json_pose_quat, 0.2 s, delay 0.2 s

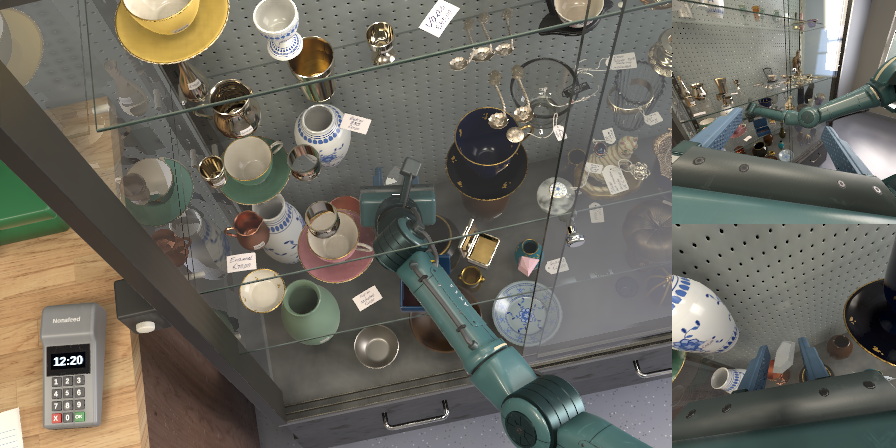R 716 -478 18, 51 -62 -60, -81 -58 -8, 41. L 398 44 309, 10 -99 -7, -96 -8 -28, 110. Camera 277 2 1389, 32 -24 -92, -81 -57 -13
{"right": {"position": [0.716, -0.478, 0.018], "rotation": [0.172, 0.787, -0.423, 0.414], "gripper": 0.041}, "left": {"position": [0.398, 0.044, 0.309], "rotation": [0.381, 0.467, -0.563, 0.566], "gripper": 0.110}}

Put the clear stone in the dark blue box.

{"right": {"position": [0.716, -0.478, 0.019], "gripper": 0.018}}
